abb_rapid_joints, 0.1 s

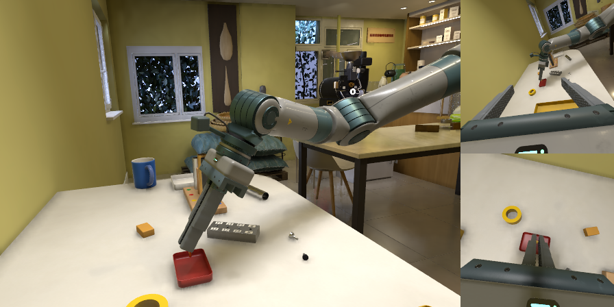R joints 65 3 -52 56 -145 73 26, 875 -4 57, 51 13 -85, 26 -97 0, 7. L joints 25 49 3 104 105 -67 121, 640 324 268, 51 -82 -24, -84 -44 -31, 128. Torso joints 678. Camera 830 472 313, -8 -98 -20, -100 9 -4
T_ROB_R: MoveAbsJ [65.0,3.0,-52.4,56.3,-145.2,73.0,25.6], vmax, fine, tool0;
T_ROB_R: g_MoveTo 6.7;
T_ROB_L: MoveAbsJ [24.9,48.6,2.7,104.1,105.3,-66.7,121.0], vmax, fine, tool0;
T_ROB_L: g_MoveTo 128.0;
Set_torso [678.4];

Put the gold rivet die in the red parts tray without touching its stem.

T_ROB_R: MoveAbsJ [64.5,3.1,-52.5,56.0,-145.4,72.3,25.6], vmax, fine, tool0;
T_ROB_R: g_MoveTo 4.7;
